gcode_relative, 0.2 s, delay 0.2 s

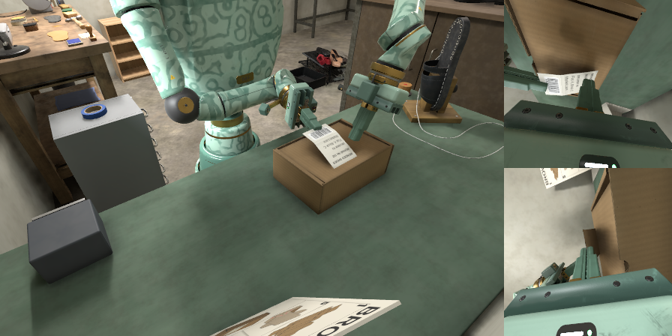R 441 15 129, 96 -25 -13, -14 -2 -99, 0. L 529 51 139, -1 -42 -91, 100 1 -1, 0. Base. Camera 873 -437 502, -66 41 -63, 55 83 -5

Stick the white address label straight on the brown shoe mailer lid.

T1 G91 G1 X-1.6 Y-0.2 Z-7.0 A0.0 B0.0 C0.0 S0.1
T2 G91 G1 X-0.4 Y-11.1 Z-8.4
